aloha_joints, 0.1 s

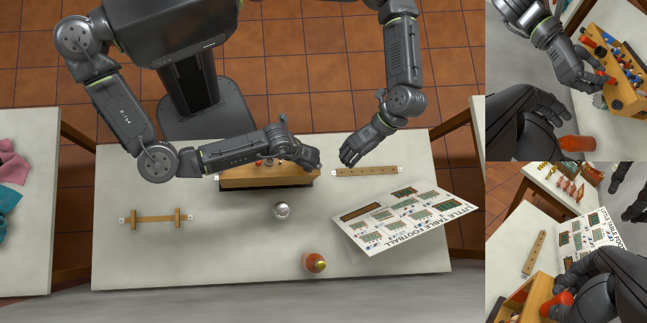R joints 65 -3 -91 80 45 -54 36, 448 209 901, -2 1 -100, 57 82 0, 12, tips 13 26 104, 21 48 105, 3 53 106, -11 45 102, -23 46 92. L joints 61 73 -67 97 114 -58 -85, 504 318 995, 34 0 -94, 1 100 0, 50, tips 13 -8 105, 18 -70 105, 3 -71 105, -11 -71 102, -23 -73 92. Torso joints 778. Base. Camera 597 -49 1946, -20 8 -98, 39 92 0
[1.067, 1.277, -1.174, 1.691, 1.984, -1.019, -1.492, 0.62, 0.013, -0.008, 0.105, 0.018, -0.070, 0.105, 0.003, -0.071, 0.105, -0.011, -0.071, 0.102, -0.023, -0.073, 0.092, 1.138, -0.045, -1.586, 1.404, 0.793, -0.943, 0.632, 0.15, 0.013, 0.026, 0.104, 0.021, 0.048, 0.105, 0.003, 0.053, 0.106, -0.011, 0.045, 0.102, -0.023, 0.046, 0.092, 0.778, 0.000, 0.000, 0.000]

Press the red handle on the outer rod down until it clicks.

[1.068, 1.276, -1.174, 1.691, 1.984, -1.020, -1.491, 0.62, 0.013, -0.008, 0.105, 0.018, -0.070, 0.105, 0.003, -0.071, 0.105, -0.011, -0.071, 0.102, -0.023, -0.073, 0.092, 1.139, -0.043, -1.583, 1.403, 0.797, -0.940, 0.628, 0.19, 0.013, 0.025, 0.103, 0.020, 0.052, 0.105, 0.004, 0.055, 0.105, -0.011, 0.048, 0.102, -0.023, 0.049, 0.092, 0.778, 0.000, 0.000, 0.000]
